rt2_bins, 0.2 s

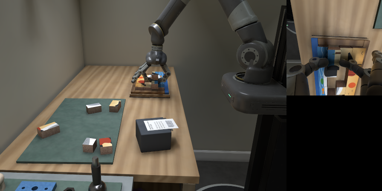R 464 -309 72, 5 0 -100, 100 1 5, 29, tips 0 -28 158, 30 115 164, 0 24 160, -30 116 164. Base. Camera 457 1046 527, 5 -93 -37, -100 -5 0

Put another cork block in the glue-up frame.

0 128 129 123 128 128 128 231 128 128 128 128 128 128 128 128 128 128 128 128 128 128 128
